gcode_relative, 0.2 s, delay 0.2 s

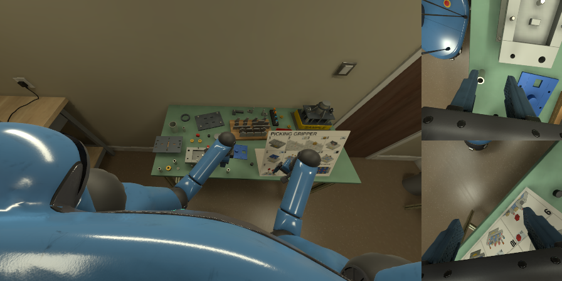R 432 -278 145, 0 0 -100, 44 90 0, 94. L 448 45 118, 0 1 -100, 99 17 0, 42. Base. Camera 97 18 892, 51 14 -85, 27 -96 0

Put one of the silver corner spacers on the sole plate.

T2 G91 G1 X-1.2 Y-6.3 Z-14.9 A-0.2 B0.0 C-0.8 S42.4
